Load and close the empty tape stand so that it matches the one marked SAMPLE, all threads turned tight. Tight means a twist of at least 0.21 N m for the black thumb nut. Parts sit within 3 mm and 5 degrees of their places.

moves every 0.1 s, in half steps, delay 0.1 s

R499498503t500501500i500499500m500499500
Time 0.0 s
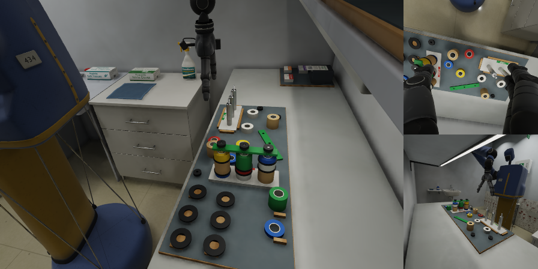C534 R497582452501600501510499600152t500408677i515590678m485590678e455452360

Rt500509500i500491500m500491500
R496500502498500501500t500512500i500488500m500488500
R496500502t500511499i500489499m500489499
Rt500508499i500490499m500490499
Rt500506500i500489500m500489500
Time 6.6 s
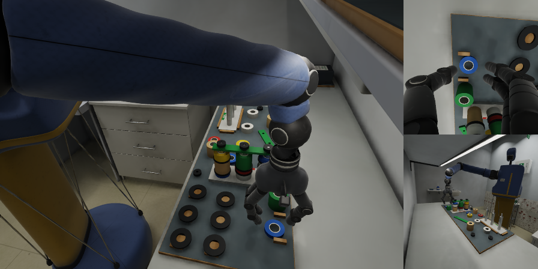C534 R535631344499600500403499525058t500459677i515539678m485539678e450504293

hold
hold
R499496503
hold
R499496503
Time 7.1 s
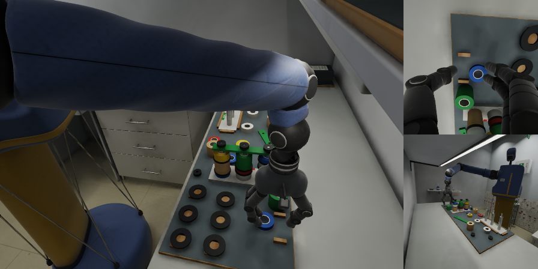C534 R536631344500600500403500525058t500459677i515539678m485539678e450504293

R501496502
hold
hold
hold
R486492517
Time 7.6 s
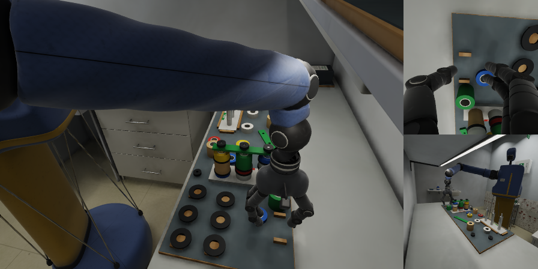C534 R536631344500600500403500525058t500459677i515539678m485539678e450504293

R475488533
R467496545
R466508548
R471518539
R481520526
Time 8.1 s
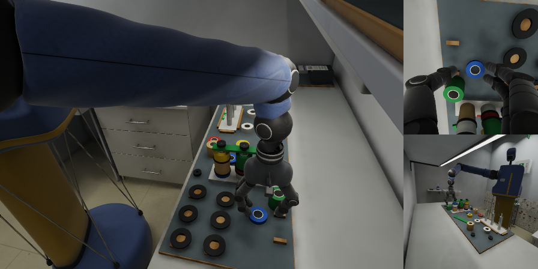C534 R529632354500600500403500525058t500459677i515539678m485539678e450505293

R490512513
hold
R496496502
hold
hold
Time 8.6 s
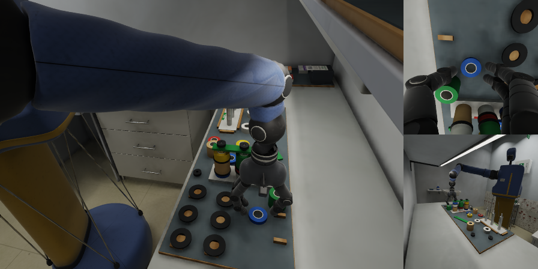C534 R528635356500600500403500525058t500459677i515539678m485539678e451506293

hold
R498512501e508504508
R500526500
R500528500
R498520501
R496510502
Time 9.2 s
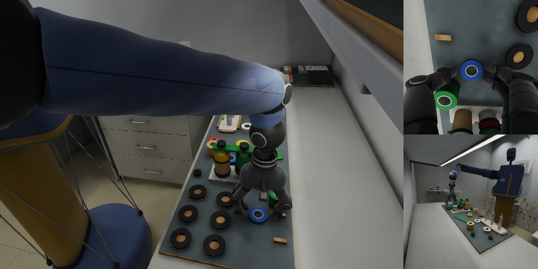C534 R528640355500600500403500525057t500460677i515539678m485539678e452508295

hold
hold
hold
Rt500505500i500495500m500495500
hold
Ri500495500
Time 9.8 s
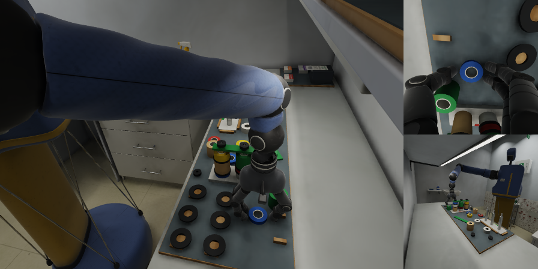C534 R528640355500600500403500525057t500459677i515539678m485539678e452508294

Rt500505500i500495500m500495500
Rt500505500i500495500m500495500
Ri500495500m500495500
Rt500506500i500495500m500495500
Ri500495500m500495500
